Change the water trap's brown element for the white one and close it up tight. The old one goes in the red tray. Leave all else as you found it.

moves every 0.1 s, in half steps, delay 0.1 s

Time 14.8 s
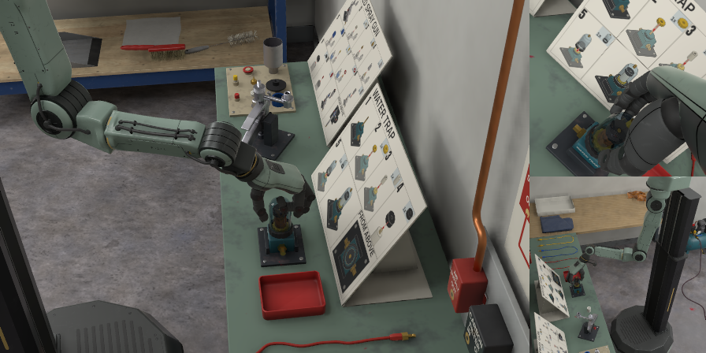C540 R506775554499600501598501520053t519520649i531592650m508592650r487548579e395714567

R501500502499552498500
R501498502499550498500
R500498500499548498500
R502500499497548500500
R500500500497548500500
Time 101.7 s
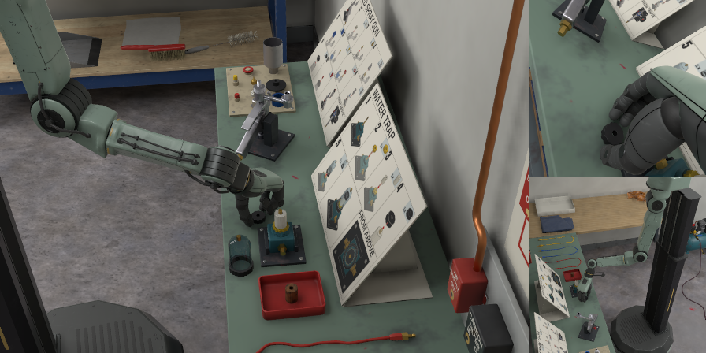C540 R493798576500600500566500575036t520528649i531582650m508584650r486549580e396714567

Rt500504500i500496500m500496500
Rt500504500i500497500m500496500
Rt500499500i500499500m500499500
R500502500t500503499i499498499r500500499
Rt500507498i499496499m500498499r500500497
Rt501510498i499495499m500497499r500500496
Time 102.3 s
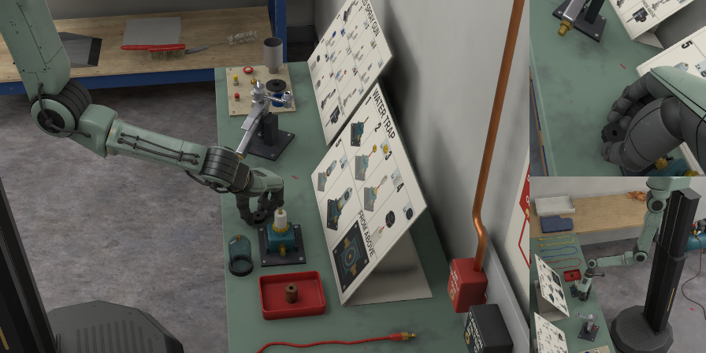C540 R493798576500600500566500575029t520531648i531578650m508580650r486549579e397714567

hold
R500492500500494500500t501509498m500496499r500500497
R500478500500484500500i499494499r500500497
R502458499500472500500r500500497
R503440497500458500500r500501497
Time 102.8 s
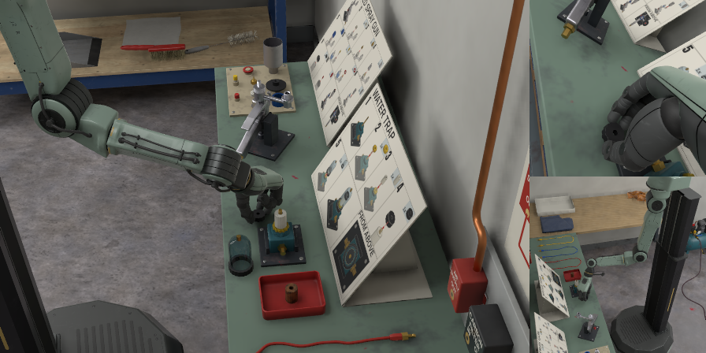C540 R492795576500600500559500580026t520533648i531578650m508579649r486549573e398714567

R508426491501448502500
R513420481501442502500r500501497
R518422471500440503500
R523426462500440503500r500501497
R530434453500440503500
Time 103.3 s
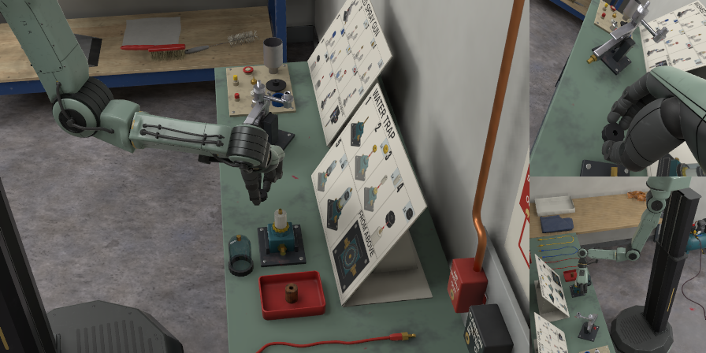C540 R495774572501600500512500599026t520533648i530578650m508579649r486550569e416709561

R537446442500440503500
R537466439500442503500
R535486443498444501500
R529502454498446501500
R518514471498448501500
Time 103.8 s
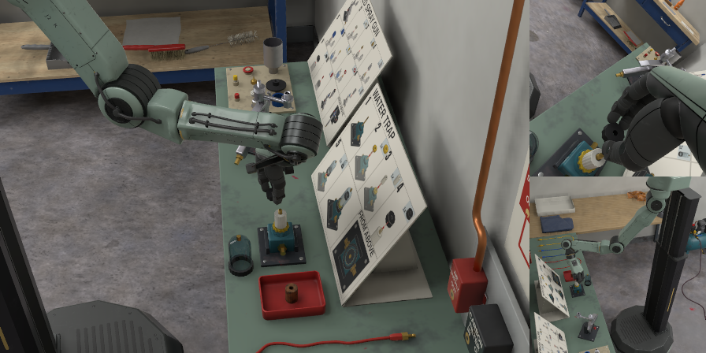C540 R504765556501600501458500591026t520533648i530578650m508579649r486551568e442695553

R508516488498460501500
R503508497498480501500
hold
hold
hold
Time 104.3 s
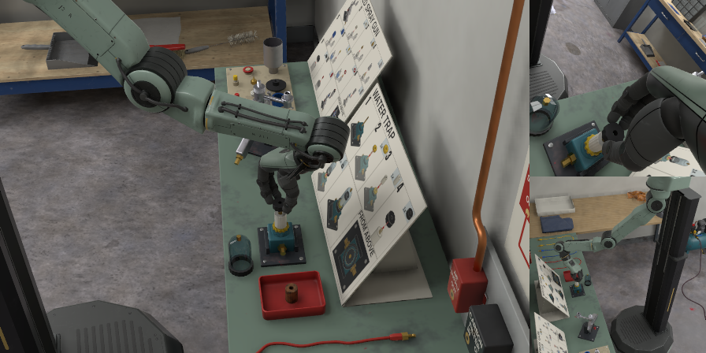C540 R506768554499600501438499578026t520533648i530578650m508579649r486551568e449690553

R499502498499488498500
R500506497499476498500
R500506497500472500500
R499504498500470500500
R500504500500468500500
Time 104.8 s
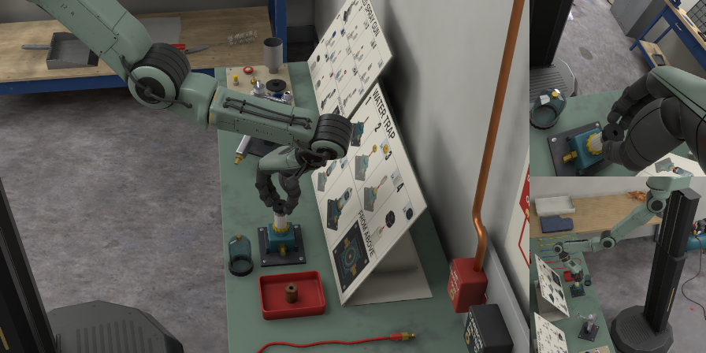C540 R506769553500600501425500566026t520533648i530578650m508579649r486551568e452687555

R498504501498468501500
R500504500498470501500
R501506502500474500500
R500506500500486500500
R500504500
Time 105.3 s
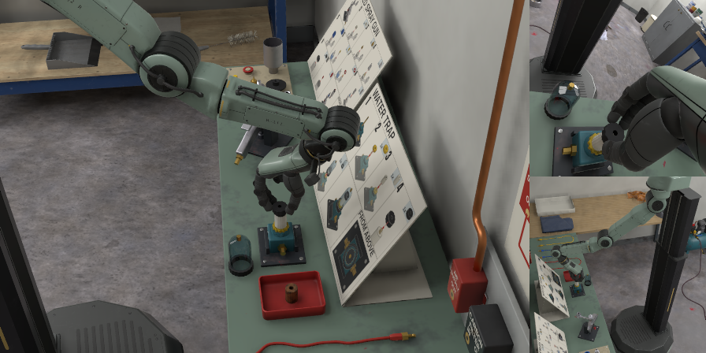C540 R506770553500600501410500544026t520533648i530578650m508579649r486551568e457683558

R500504500
R500504500
hold
hold
R499502498500536500500
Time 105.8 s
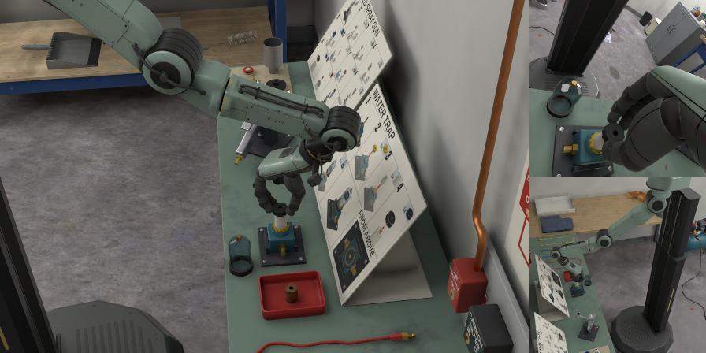C540 R506771553500600500410500543026t519533648i530577650m508579649r486551568e457683558

R497502500500574500500
R497502500500588500500
R499502498502588499500
R499502498502588499500
R498502501499588498500
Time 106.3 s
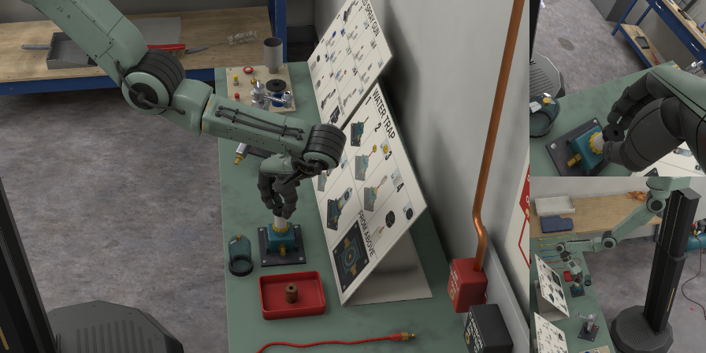C540 R506771553499600500458500591026t519533648i530577650m508579649r486551568e442695552

R498502501499588498500
R497502500502588499500
R497502500502588499500
R498502501500588497500
R498502501499586498500t503509499r500501500
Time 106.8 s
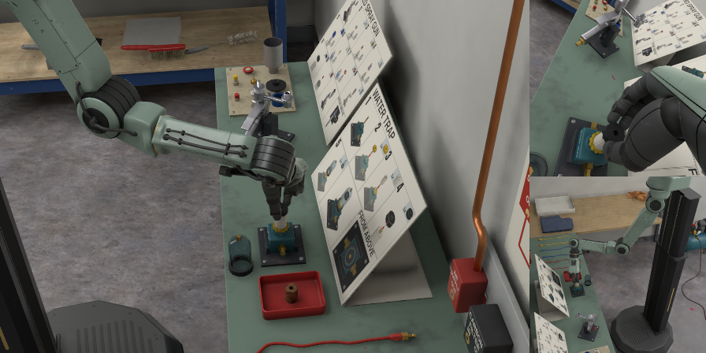C540 R506771554499600500539500592026t518533648i530577650m508579649r486551568e417708557

R500502500499582498500
R500502500499576498500
R498502501500570497500
R498502501500566497500
R498502501499560498500
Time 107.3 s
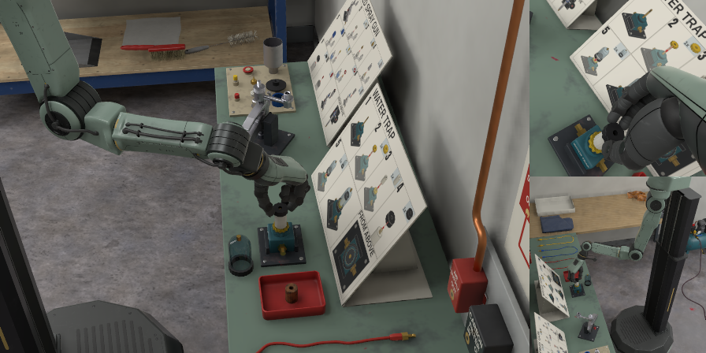C540 R506771554500600501591500542026t519533649i530577650m508579649r486552568e398714565

R500502500499556498500
R500502500500556500500
R500502500500554500500
R500502500497552500500
R500502500497552500500
